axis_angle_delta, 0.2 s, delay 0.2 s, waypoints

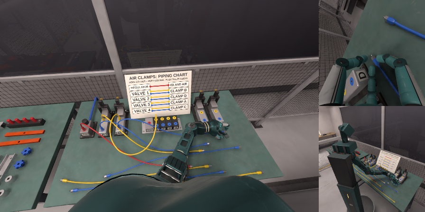R 189 -587 33, -31 -72 -62, 25 57 -79, 26, tips 0 -21 152, 19 11 153, -18 11 153. Base. Head -34 51. Camera 93 -43 750, 52 -35 -78, -56 -83 0

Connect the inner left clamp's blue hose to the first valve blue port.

position: -0.5 0.2 -0.5; rotation: -0.03 0.02 -1.00 4.2; thumb: 0.0 0.0 0.0; index: 0.0 0.0 0.0; middle: 0.0 0.0 0.0
base: 0.0 0.0 0.0
